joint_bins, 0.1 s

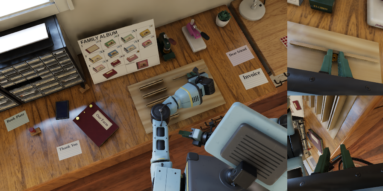R joints 121 9 -95 125 45 -50 -35, 344 171 123, 18 76 -63, -14 -61 -78, 26. L joints 109 13 -87 67 -148 83 89, 728 145 23, 60 37 -71, 51 -86 -2, 14. Torso joints 303. Base. Camera 79 335 1435, 32 5 -95, 14 -99 0

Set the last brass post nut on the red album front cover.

128 128 128 128 128 128 128 60 131 131 130 135 130 133 126 0 128 128 128 128
